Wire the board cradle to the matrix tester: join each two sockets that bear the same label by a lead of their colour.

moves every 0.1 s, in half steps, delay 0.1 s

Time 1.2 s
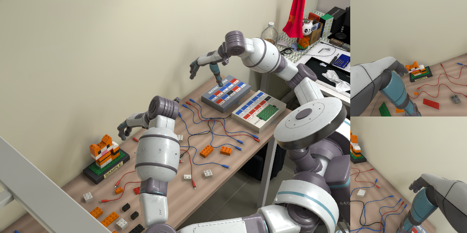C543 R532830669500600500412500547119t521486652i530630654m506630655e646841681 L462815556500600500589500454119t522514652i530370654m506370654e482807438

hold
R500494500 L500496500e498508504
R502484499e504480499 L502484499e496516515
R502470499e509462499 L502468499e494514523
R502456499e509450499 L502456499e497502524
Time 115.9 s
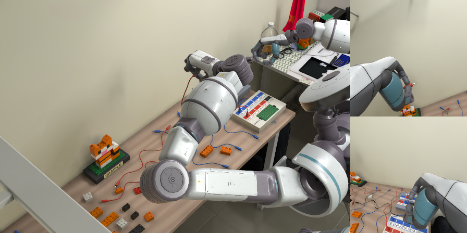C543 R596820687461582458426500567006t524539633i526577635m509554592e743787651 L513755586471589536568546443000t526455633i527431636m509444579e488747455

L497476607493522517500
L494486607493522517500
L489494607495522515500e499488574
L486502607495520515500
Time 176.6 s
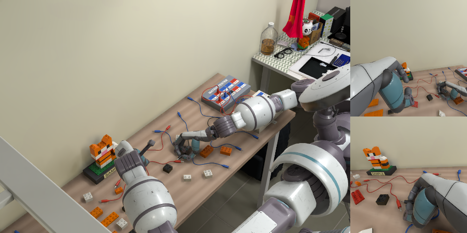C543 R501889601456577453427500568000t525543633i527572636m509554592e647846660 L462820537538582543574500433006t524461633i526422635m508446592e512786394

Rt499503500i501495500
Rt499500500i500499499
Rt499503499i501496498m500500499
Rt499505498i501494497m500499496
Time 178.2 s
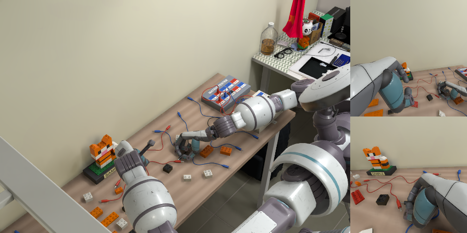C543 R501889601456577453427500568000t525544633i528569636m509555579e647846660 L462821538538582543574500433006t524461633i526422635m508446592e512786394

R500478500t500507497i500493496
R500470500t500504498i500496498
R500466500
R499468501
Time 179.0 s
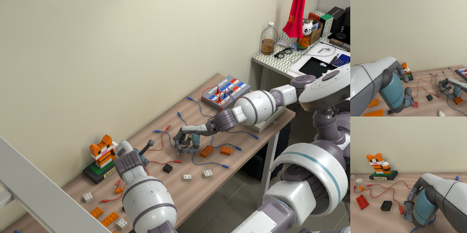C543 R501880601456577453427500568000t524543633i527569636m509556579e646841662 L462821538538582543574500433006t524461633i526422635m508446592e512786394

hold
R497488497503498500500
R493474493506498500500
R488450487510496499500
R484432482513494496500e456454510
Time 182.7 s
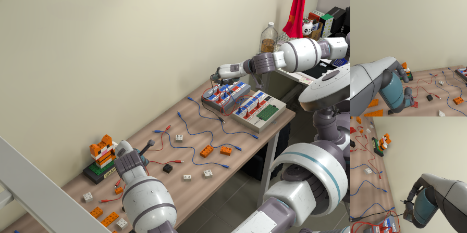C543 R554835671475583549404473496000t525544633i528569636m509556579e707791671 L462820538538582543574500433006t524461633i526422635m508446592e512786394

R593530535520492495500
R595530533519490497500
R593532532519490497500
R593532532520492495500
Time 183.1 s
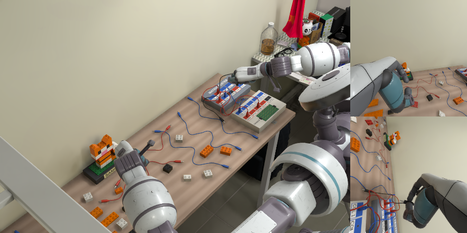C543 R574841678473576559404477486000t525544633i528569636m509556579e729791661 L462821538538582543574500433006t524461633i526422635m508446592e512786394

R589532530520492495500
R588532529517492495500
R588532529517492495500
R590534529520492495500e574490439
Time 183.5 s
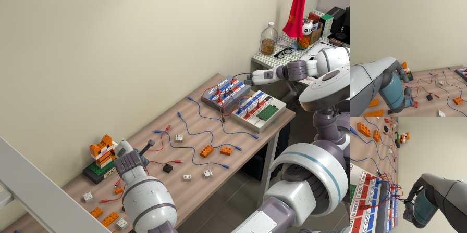C543 R593847685472568568404483478000t525544633i528569636m509556579e746789649 L462821538538582543574500433006t524461633i526422635m508446592e512786394

R584540527519494497500e563494444
R571544522514494498500e548500454
R547550517510496499500
R528558510506498497500
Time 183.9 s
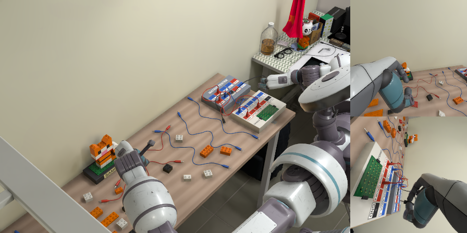C543 R609855690469560574405488471000t525544633i528569636m509556579e757789639 L462820537538582543574501433006t524461633i526422635m508446592e512786394

R512558505503498497500
R504548502
R500538500
R500526500
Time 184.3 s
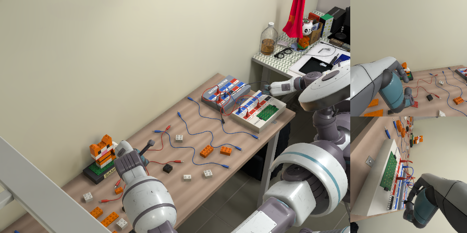C543 R612866691469558575405489469000t525544633i528569636m509556579e755791640 L461821538538582543574500433006t524461633i526422635m508446592e512786394

R500514500
R500506500
R499502499
hold
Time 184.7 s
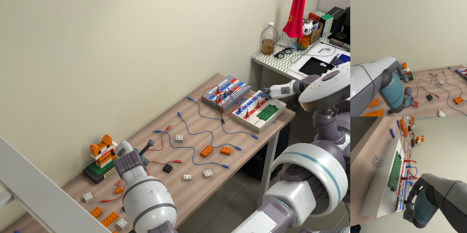C543 R612869691469558575405489469000t525544633i528569636m509556579e755791641 L462820538538582543574500433006t524461633i526422635m508446592e512786394

R500500500
hold
hold
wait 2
R501500501510502502500
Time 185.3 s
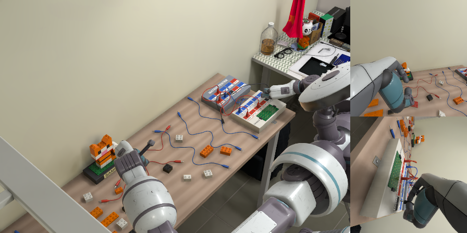C543 R612869691469558575405489470000t525544633i528569636m509556579e755791641 L462821538538582543574500433006t524461633i526422635m508446592e512786394

R503502503518502502500
R504504504522500504500
R504506504521500503500
R503510503513500502500
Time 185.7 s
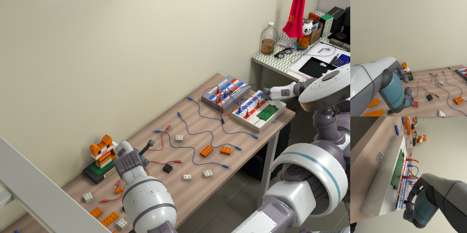C543 R612869692469548582405491469000t525544633i528569636m509556579e755793641 L462821538538582543574500433006t524461633i526422635m508446592e512786394

R500512500
R500512500
R500510500
R500506500
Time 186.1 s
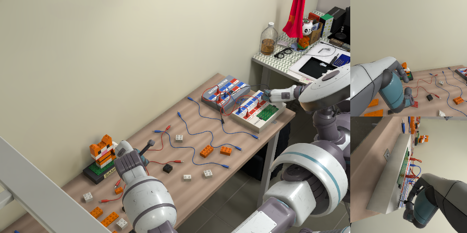C543 R612871692468545584405492469000t525544633i528569636m509556579e754793642 L462821538538582543574500433006t524461633i526422635m508446592e512786394

hold
hold
R500502500
R500504500
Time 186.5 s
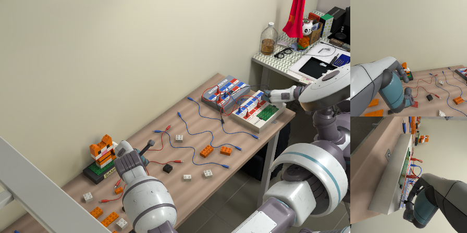C543 R612872692468545584405492469000t525544633i528569636m509556579e753793642 L462821538538582543574500433006t524461633i526422635m508446592e512786394

R500506500
hold
Rt501505498i500495497
Rt502506498i501494497
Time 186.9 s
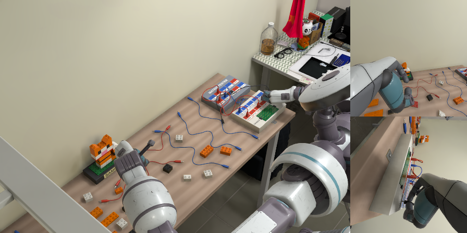C543 R612873692469545584405492469000t525544633i528569636m509556579e753793642 L462821537538582543574500433006t524461633i526422635m508446592e512786394

Rt502507497i501493496
Rt502508497i502492496
Rt502511495i502490494
Rt503515493i503486492
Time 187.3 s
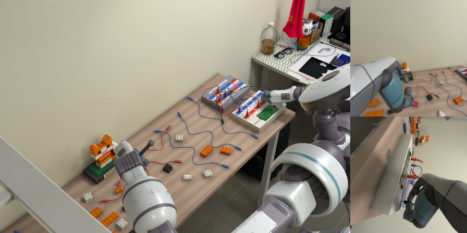C543 R612873692469545584405492469000t525544633i528569636m509556579e753793642 L462821537538582543574500433006t524461633i526422635m508446592e512786394

Ri502485491
R500504500t503516492
R501508499
R501510499i501484490
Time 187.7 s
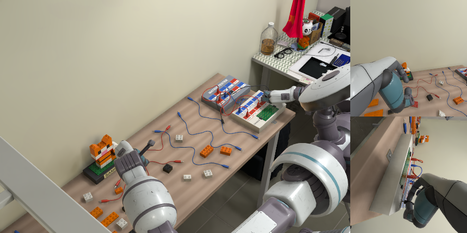C543 R612873692468545584405492469000t525545633i530569637m509556579e753793642 L462821537538582543574500433006t524461633i526422635m508446592e512786394

R501508499
hold
hold
hold
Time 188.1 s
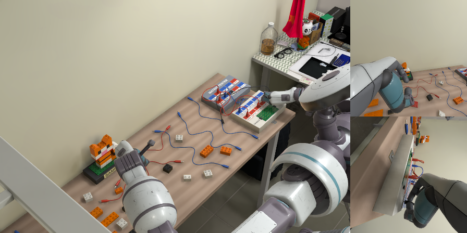C543 R613874692469545584405492469000t524545633i527569636m509556579e753793643 L462820537538582543574500433006t524461633i526422635m508446592e512786394

R499506501
R499512501
R501518501
R501520501e489496512
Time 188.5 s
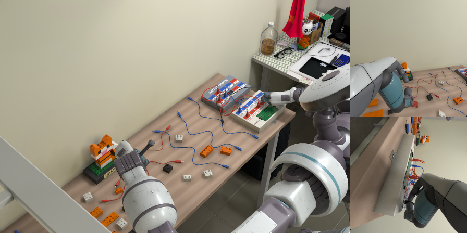C543 R613875692468545584405492468000t524545633i527569636m509556579e752793643 L462820537538582543574500433006t524461633i526422635m508446592e512786394

R501520501
R501520501500500500500
Rt503515492
R501516501
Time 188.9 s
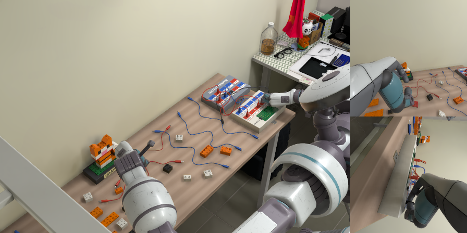C543 R613876692468544584405492468000t522545633i527569637m509556579e751793644 L462821537538582543574500433006t524461633i526422635m508446592e512786394

hold
hold
R501504501
R503496500t504511495i503487493
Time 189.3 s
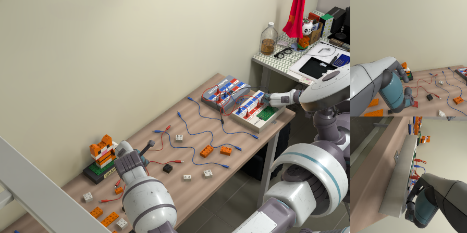C543 R613877692468545584405492469000t522545633i527569637m509556579e751793644 L462821537538582543574500433006t524461633i526422635m508446592e512786394

R503494500t501504499i501495498
Rt499500500i499500500
Rt499499500i499501500
Rt499498499
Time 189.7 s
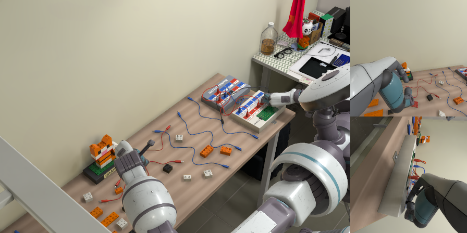C543 R613876691468545584405492469000t522545633i527571638m509556579e752793644 L462820537538582543574500433006t524461633i526422635m508446592e512786394

Ri500501499
Rt499496500i499503499
Rt501494500i499508498m500499504
Ri499508498m500500507
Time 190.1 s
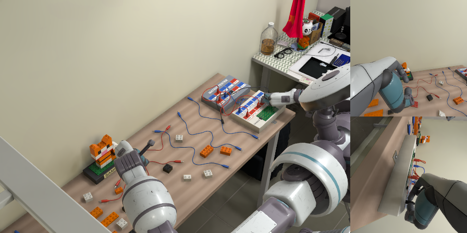C543 R613876692468545584405492469004t521541633i526575636m509555580e752793643 L462820538538582543574500433006t524461633i526422635m508446592e512786394

Rt502498500i499504499m500500507
Rt502500501i500499500m500500507
Rm500499506
Rm500499505
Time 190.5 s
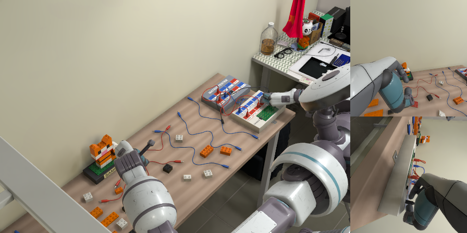C543 R613876692468545584405492469007t524539633i526578635m509555590e752793643 L462820538538582543574500433006t524461633i526422635m508446592e512786394

hold
hold
hold
R500496500m500500501
R500490500
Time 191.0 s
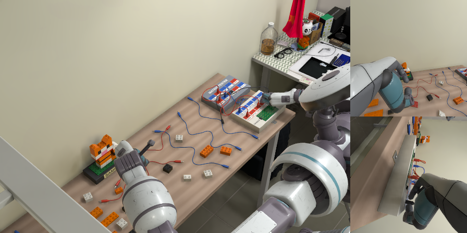C543 R613876692468545584405492468007t524539633i526578635m509554592e752793643 L462821538538582543574500433006t524461633i526422635m508446592e512786394

R502482496
R503476492
R506472486
R510468478t500498500i500502500
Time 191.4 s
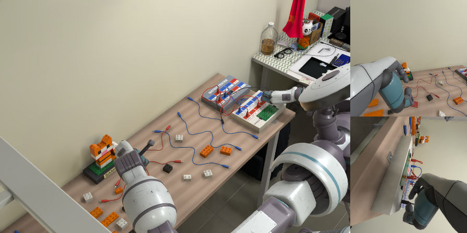C543 R614871690468545584405492469006t524539633i526578635m509554593e755792641 L462821538538582543574500433006t524461633i526422635m508446592e512786394

R511460471t500495500i499505500
R510454467
R504450469497496503500
R497450470494494508500
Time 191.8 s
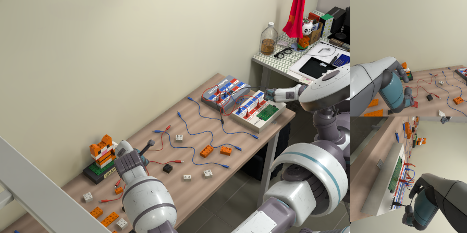C543 R615862683467545583406491468013t524534633i526582635m509554593e760790635 L462820537538582543574500433006t524461633i526422635m508446592e512786394

R483450475488490514500
R469452477483486518500
R457460479481480517500
R450468480478476517500
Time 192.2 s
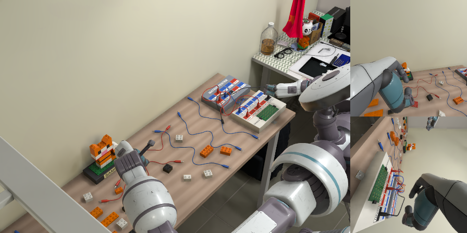C543 R609852678455549574411477461014t524534633i526583635m509554593e762790632 L462820537538582543574500433006t524461633i526422635m508446592e512786394

R447476483477476513500
R448482484478476509500
R446488482477472504500
R443490481476472500500
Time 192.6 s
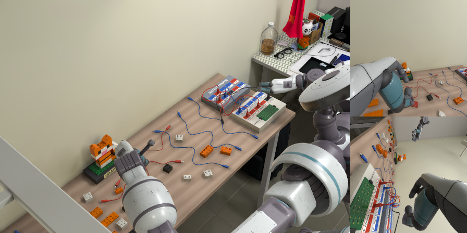C543 R597849673439557555421464450014t524534633i526583635m509554593e758795637 L462820538538582543574500433006t524461633i526422635m508446592e512786394

R440492481475472496500
R440496481475472493500
R444500483477472489500
R447504483478474487500
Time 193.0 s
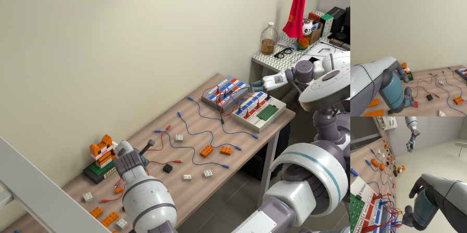C543 R585848668433568531430458442014t524534633i526583635m509554593e745792649 L462821538538582543574500433006t524461633i526422635m508446592e512786394

R446506484478476485500
R444508483477478480500
R446512484480480478500
R450514486481480476500
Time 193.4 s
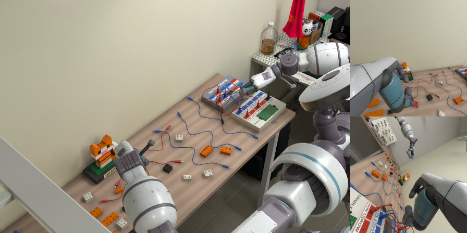C543 R574850664440579509434457438014t524534633i526583635m509554593e728787661 L462820538538582543574500433006t524461633i526422635m508446592e512786394

R451514487483482475500e404462549
R451516485483484472500e397458544
R450520486483486469500
R451526485483488467500
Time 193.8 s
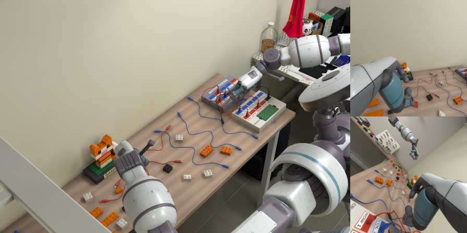C543 R564854660456590491434462435014t524534633i526583635m509554593e707779671 L462820538538582543574500433006t524461633i526422635m508446592e512786394

R455526486485488468500
R460526488488490468500
R461530489489492467500
R461532489488494465500e396488513
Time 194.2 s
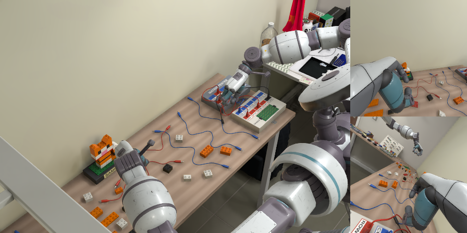C543 R556860657480596479431471433014t524534633i526583635m509554593e684774675 L462820538538582543574500433006t524461633i526422635m508446592e512786395

R464536490489496464500e400500509
R465538491489498464500e402504502
R469538493491498465500
R472536493492500467500e411508497
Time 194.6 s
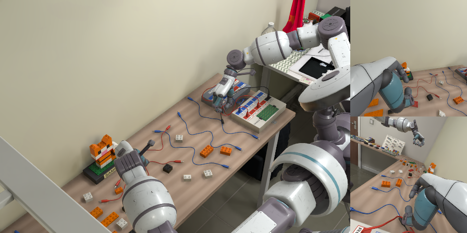C543 R550868655505595471427483434014t524534633i526583635m509554593e663774676 L461820538538582543574500433006t524461633i526422635m508446592e512786394

R478542493493502466500e421524496
R482544495495502467500
R485544498497500476500
R490552498497500484500
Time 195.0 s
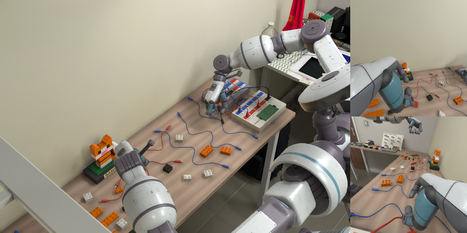C543 R547877653526590466424497435014t524534633i526583635m509554593e647779675 L462820538538582543574500433006t524461633i526422635m508446592e512786394

R496548498498500491500
R500540500
R500528500
R500518500
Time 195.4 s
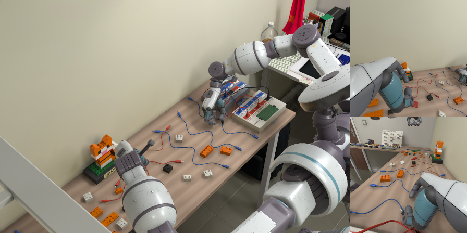C543 R546885653530589465424499435014t524534633i526583635m509554593e643784674 L462821538538582543574500433006t524461633i526422635m508446592e512786394

hold
hold
R500500500
hold
hold
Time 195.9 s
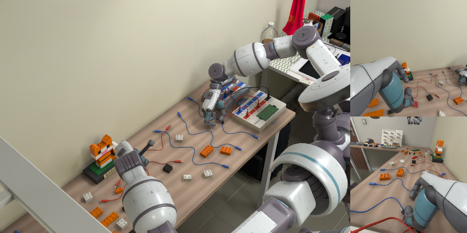C543 R546886653529589465424499435014t524534633i526583635m509554593e642785674 L462821538538582543574500433006t524461633i526422635m508446592e512786394

R504500504
R508500506
R512500511
R515500514
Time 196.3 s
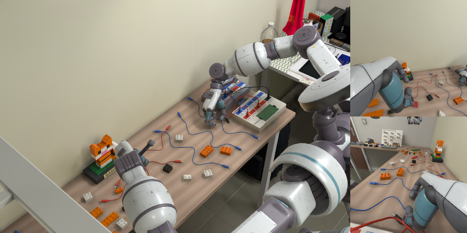C543 R548886654529589465424499435014t524534633i526583635m509554593e644785675 L462821538538582543574500433006t524461633i526422635m508446592e512786394

R518500517
R518500517
R518500517
R516500515e521506503
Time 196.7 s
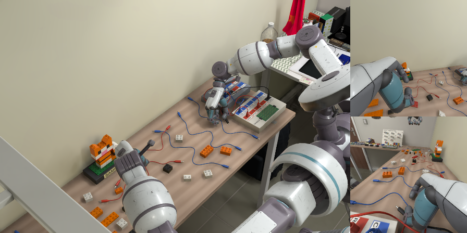C543 R551886658529589465424499435014t524534633i526583635m509554593e647785675 L462821538538582543574500433006t524461633i526422635m508446592e512786394

R514500512e521510503
R511500509e518514502
R505500506
hold
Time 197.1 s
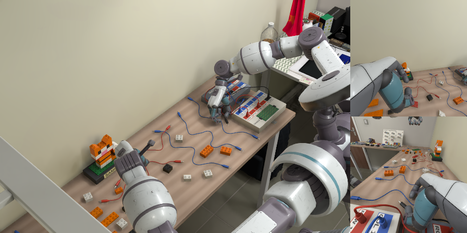C543 R554886660529589465424499435014t524534633i526583635m509554593e650787676 L462820538538582543574500433006t524461633i526422635m508446592e512786394

hold
R500500500
hold
hold
